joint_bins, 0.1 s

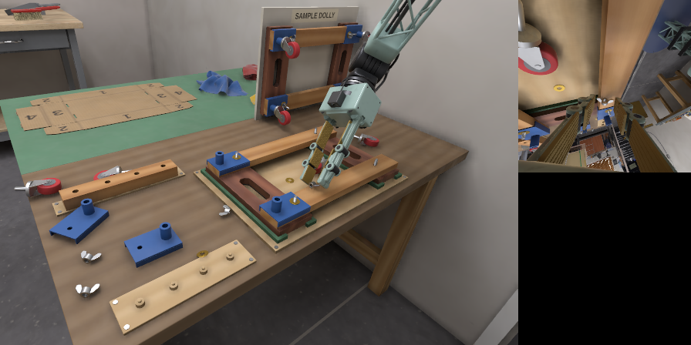R joints 24 63 83 35 75 -125, 767 -122 878, -25 71 -65, -92 2 38, 46. Torso joints 180. Base. Camera 358 417 1297, 64 -55 -54, -62 -78 7

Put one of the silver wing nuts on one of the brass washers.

128 128 128 128 128 128 39 128 128 128 128
